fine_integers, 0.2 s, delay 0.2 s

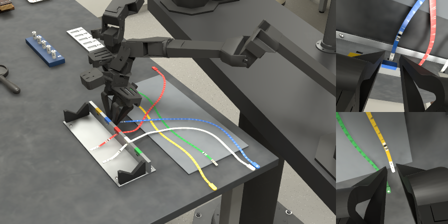R 469 -92 36, 0 0 -100, 99 16 0, 16. L 539 75 37, 30 6 -95, -20 98 0, 25. Camera 842 1137 859, -32 -74 -59, -92 39 1
46893,-9236,3621,-20408,-23877,70,1634,53940,7517,3702,-2830,28125,473,2536

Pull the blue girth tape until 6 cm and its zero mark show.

46895,-9233,3632,-20408,-23878,67,1646,52230,7358,2271,-2934,28132,492,2536
